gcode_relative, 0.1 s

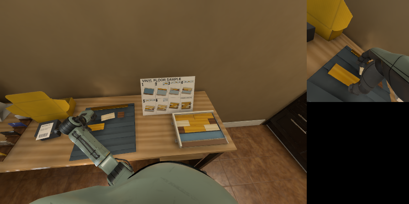R 322 601 948, 10 5 -99, 84 52 11, 78, tips 20 8 149, 31 105 150, 8 105 150, -13 49 79. Base. Head 23 49. Camera 102 31 1655, 61 26 -75, 39 -92 0

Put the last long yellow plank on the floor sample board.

G91 G1 X-0.9 Y2.5 Z-8.0 A-0.8 B1.3 C-0.1 S77.4
